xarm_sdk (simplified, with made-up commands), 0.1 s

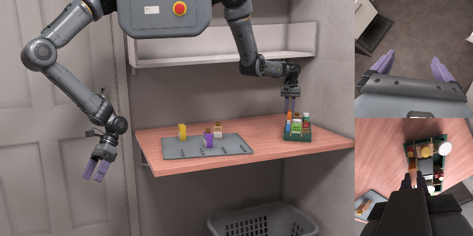R 449 -579 122, 0 0 -100, -29 -96 0, 18. L -204 271 53, -59 33 -74, 70 67 -26, 94. Base. Camera -1241 -125 536, 96 8 -25, 7 -100 -4
right.set_servo_cartesian([448.9, -579.1, 122.1, -179.8, -0.1, -16.8])
right.set_gripper_position(164)
left.set_servo_cartesian([-204.2, 270.8, 53.0, -160.9, -38.7, 121.5])
left.set_gripper_position(850)
base.move(0.0, 0.0, 0.0)

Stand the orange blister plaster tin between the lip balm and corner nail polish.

right.set_servo_cartesian([449.5, -578.7, 106.2, -179.9, -0.2, -16.8])
right.set_gripper_position(147)
left.set_servo_cartesian([-204.1, 270.8, 53.0, -160.9, -38.7, 121.5])
base.move(0.0, -0.1, 0.0)
